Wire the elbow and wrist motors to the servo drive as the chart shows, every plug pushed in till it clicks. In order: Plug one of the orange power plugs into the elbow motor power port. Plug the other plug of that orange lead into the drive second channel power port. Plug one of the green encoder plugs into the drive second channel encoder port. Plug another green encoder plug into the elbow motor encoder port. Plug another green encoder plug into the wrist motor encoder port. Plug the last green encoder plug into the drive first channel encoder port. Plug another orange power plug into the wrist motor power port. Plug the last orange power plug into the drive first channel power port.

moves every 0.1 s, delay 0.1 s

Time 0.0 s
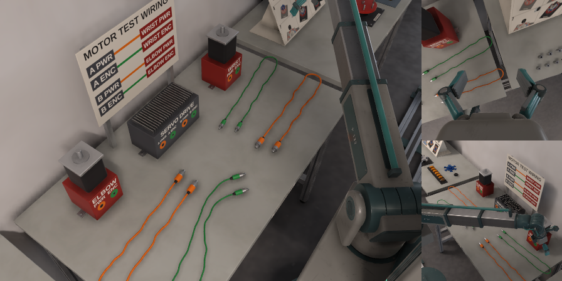C551 R582714575482594529580497559096e593666535

hold
B500502500
B500508500
B500517500
B500526500
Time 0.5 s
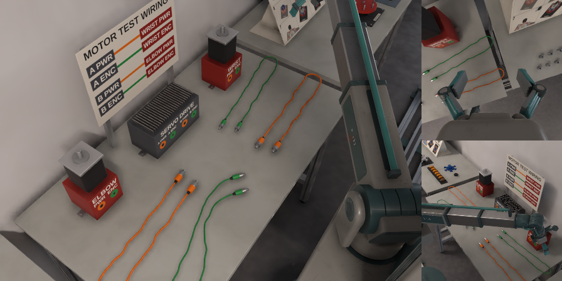C551 R581714574481594529580498559096e592666534

B500533500
B500540500
B500547499
B500553499
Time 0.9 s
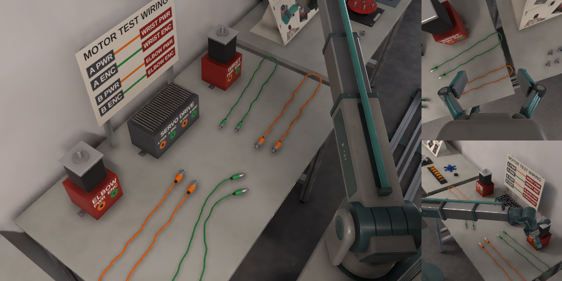C551 R571714561482594529581498559096e584666522

B500557500
B500561500
B500565499
B500568499
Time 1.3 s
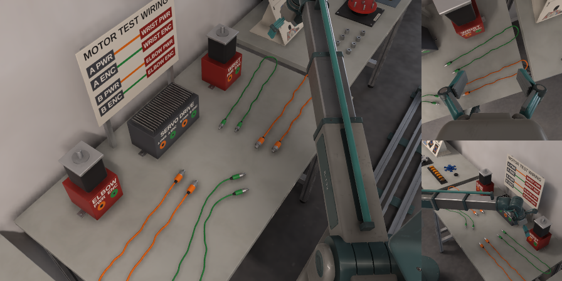C551 R556714540482594529581497559096e569666502

B500569500
B500569500
B499568499
B499567499
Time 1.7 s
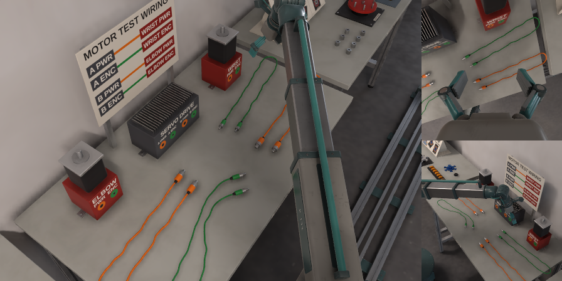C551 R538714515482594529581497559096e551666477

B500564500
B500560500
B500556499
B500551499
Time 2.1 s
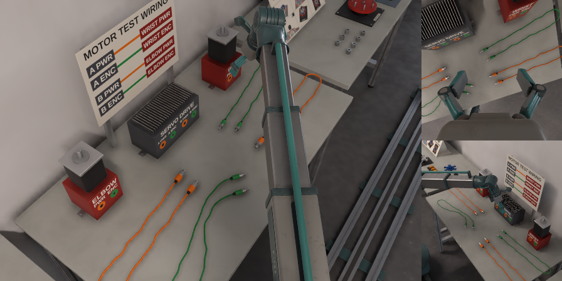C551 R522714493482594529581497559096e535666454

B500545500
B500538500
B499531500
B499523500
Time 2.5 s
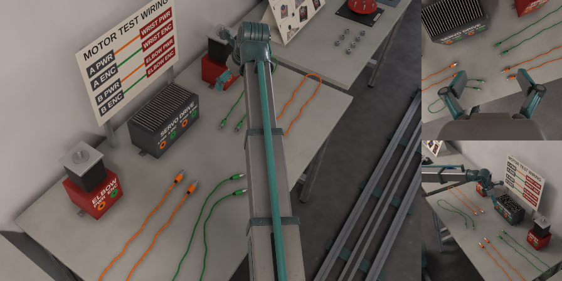C551 R511714477482594529581497559096e523666438

B500514500
B501506500
hold
hold
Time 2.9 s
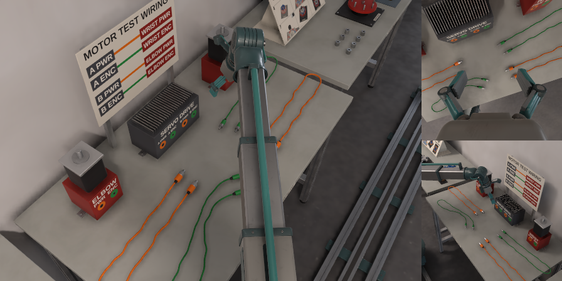C551 R508714473482594529581497559096e519666432

hold
hold
hold
hold
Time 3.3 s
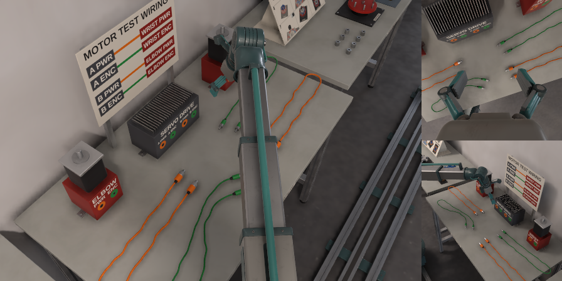C551 R508714473482594529581497559096e519666432

R497504495500496497500
R492510489500490494492
R486517479500483489500
R481523472500477484486
R477528466501472481500
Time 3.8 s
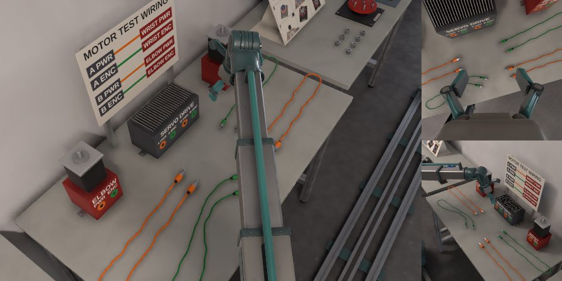C551 R506716470485595528575493566088e516668430

R474531463501469479492
R473533462501467478500
R473532461500467477489
R473533461500466477500
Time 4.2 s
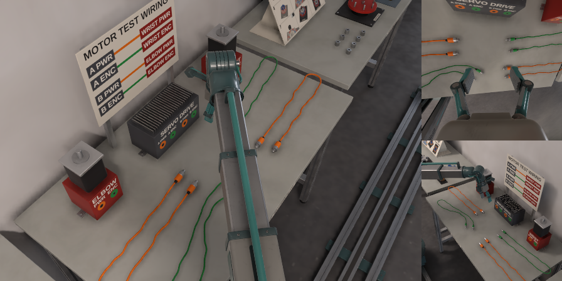C551 R498726459498597526546478586073e503676420

R473533461500467477490
R473532461500467478500
R473532461500467478491
R473532462500467478500
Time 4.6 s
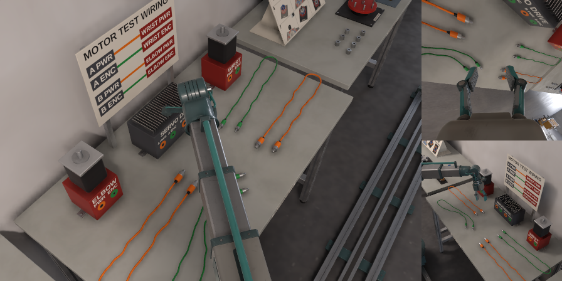C551 R489737446512595528504471596058e488686406

R473532462500466478490
R472532462500466478500
R472532461500467478500
R472531462501467478500
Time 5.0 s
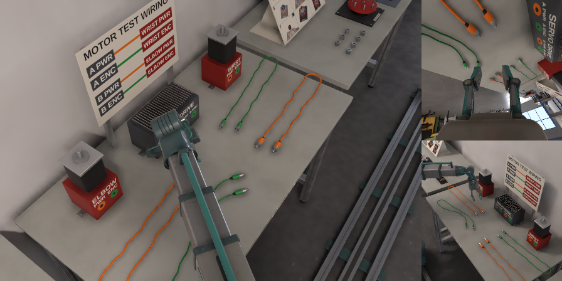C551 R480747434524590535461476589043e475698390

R473530463501468478500
R476527467501471481500
R480523472500476484500
R485517480500482489500
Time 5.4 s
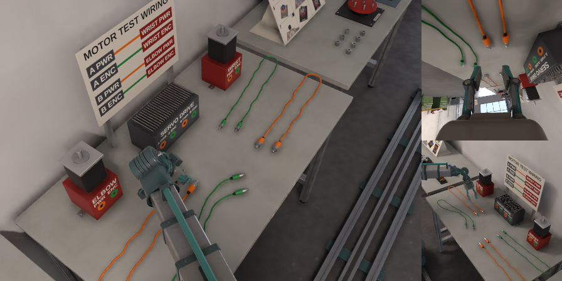C551 R472757422531583546427489568042e465710373

R489512486500488492500
R493508490500492495500
R495506493500494496500
R497504495
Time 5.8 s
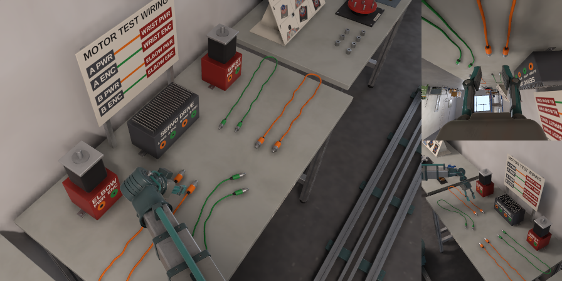C551 R467762416532579552416498554042e462715365

hold
hold
hold
R505507506500500500494
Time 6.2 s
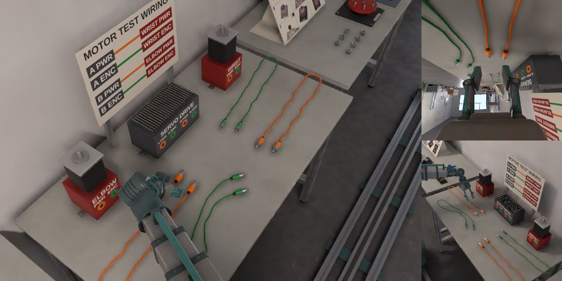C551 R467763415532579553414500552042e461716363

R510515512
R517526520
R522533525499499500500
R524538528
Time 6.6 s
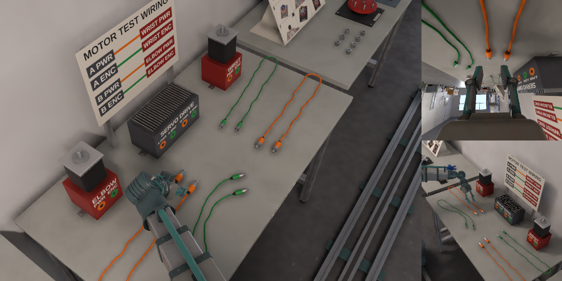C551 R470769419532579553414500552036e463720366

R523539527
R518536521
R511531513
R506522507
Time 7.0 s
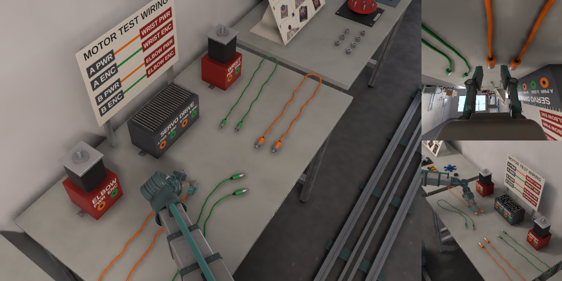C551 R477781427531579553414500551037e469730374

R502514503
hold
hold
R500501500
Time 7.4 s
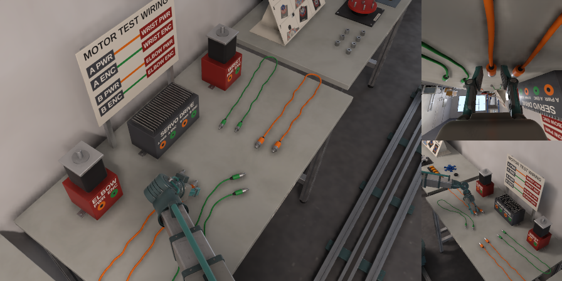C551 R478786428531579553414500551037e470735376

R500501500500500500463
hold
R500500500
hold
hold
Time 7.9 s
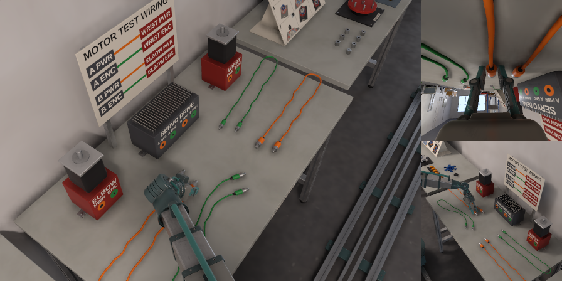C551 R478786428531579553414500551020e470735376

hold
hold
hold
hold
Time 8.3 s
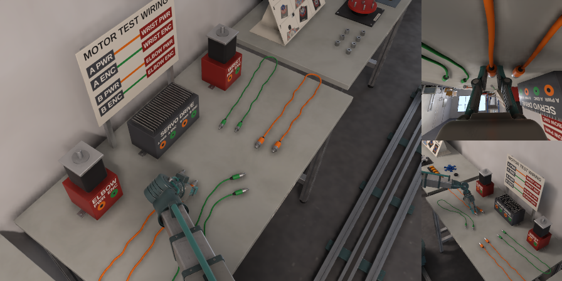C551 R478786428531579553414500551019e470735376

hold
R499489499500498500500
R495478496500495500500
R484473487500485500500
R472475477500474500500
R462483469500465500500
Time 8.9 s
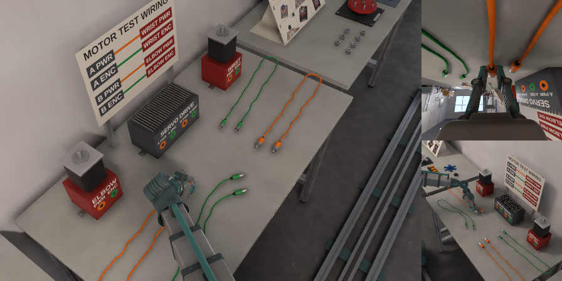C551 R476781427528579554411500546019e470731374

R458490466500460500500
R456495464500458501500
R455497463500457501500
R454498463500457501500
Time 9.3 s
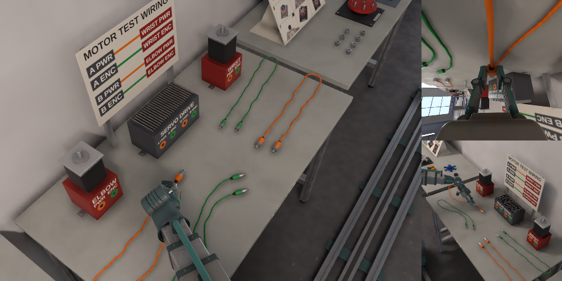C551 R463776417504579561400501506019e472727360

R454498463500457501500
R454499462500457501500
R454499462500457501500
R454499464500458500500
